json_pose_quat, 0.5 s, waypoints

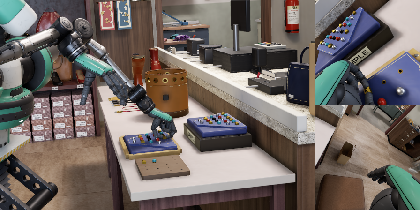R 409 -126 328, 0 0 -100, 100 0 0, 96, tips 15 -12 123, 21 106 124, 4 106 125, -13 107 122, -28 104 102. L 465 550 30, -1 -1 -100, -95 -32 1, 3, tips 18 -33 106, 18 -57 109, 6 -45 63, -10 -43 56, -22 -42 51. Camera 790 -1491 590, -16 97 -20, 99 16 -6
{"right": {"position": [0.409, -0.126, 0.328], "rotation": [0.000, -0.707, -0.707, 0.000], "gripper": 0.096, "thumb": [0.015, -0.012, 0.123], "index": [0.021, 0.106, 0.124], "middle": [0.004, 0.106, 0.125], "ring": [-0.013, 0.107, 0.122], "little": [-0.028, 0.104, 0.102]}, "left": {"position": [0.465, 0.550, 0.030], "rotation": [0.006, 0.812, -0.583, -0.001], "gripper": 0.003, "thumb": [0.018, -0.033, 0.106], "index": [0.018, -0.057, 0.109], "middle": [0.006, -0.045, 0.063], "ring": [-0.010, -0.043, 0.056], "little": [-0.022, -0.042, 0.051]}}

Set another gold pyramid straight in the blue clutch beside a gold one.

{"right": {"position": [0.409, -0.126, 0.327]}, "left": {"position": [0.465, 0.551, 0.030], "rotation": [0.006, 0.813, -0.583, -0.001], "gripper": 0.006, "thumb": [0.018, -0.031, 0.106], "index": [0.018, -0.058, 0.109], "middle": [0.006, -0.044, 0.063], "ring": [-0.011, -0.043, 0.055], "little": [-0.021, -0.041, 0.052]}}
